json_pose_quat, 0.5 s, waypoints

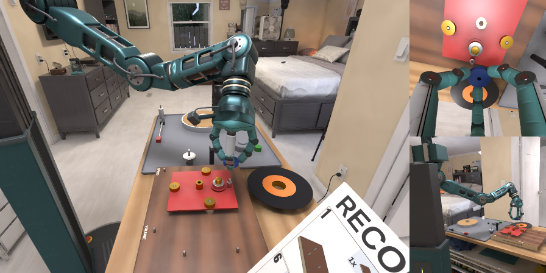R 382 -486 131, 0 0 -100, 68 74 0, 32, tips 0 -22 152, 23 13 152, -21 12 152. Base. Camera 115 -830 423, 43 77 -47, 87 -49 -1
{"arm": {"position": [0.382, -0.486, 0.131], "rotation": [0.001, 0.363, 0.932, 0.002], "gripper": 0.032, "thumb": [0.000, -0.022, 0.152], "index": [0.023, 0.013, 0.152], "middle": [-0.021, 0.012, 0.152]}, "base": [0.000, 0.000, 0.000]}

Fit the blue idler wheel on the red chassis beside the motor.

{"arm": {"position": [0.373, -0.496, 0.126], "rotation": [0.001, 0.363, 0.932, -0.002], "gripper": 0.018, "thumb": [0.000, -0.012, 0.147], "index": [0.010, 0.006, 0.146], "middle": [-0.008, 0.005, 0.146]}}
